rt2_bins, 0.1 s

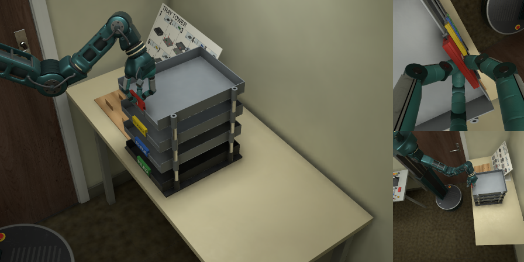R 599 55 342, -10 -2 -100, -86 50 8, 5, tips 0 -8 150, 15 9 153, -7 4 150. Base. Camera 693 -1196 1363, 5 73 -68, 100 -7 0

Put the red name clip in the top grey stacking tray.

0 128 128 127 128 128 128 255 128 128 128 128 128 128 128 128 128 128 128 128
